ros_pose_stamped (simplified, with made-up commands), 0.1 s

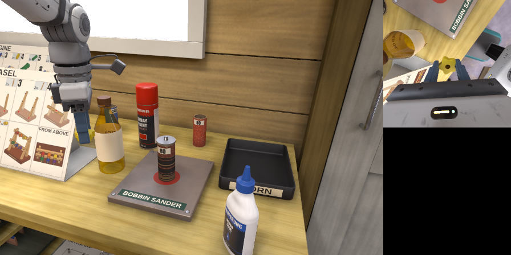R 501 -3 173, 0 -1 -100, -92 -39 0, 38. Camera 25 -279 418, 91 8 -41, 9 -100 2
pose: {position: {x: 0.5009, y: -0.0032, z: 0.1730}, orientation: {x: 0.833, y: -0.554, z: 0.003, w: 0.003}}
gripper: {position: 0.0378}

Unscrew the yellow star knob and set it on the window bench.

pose: {position: {x: 0.4796, y: 0.0431, z: 0.1638}, orientation: {x: 0.768, y: -0.641, z: -0.001, w: 0.003}}
gripper: {position: 0.0000}
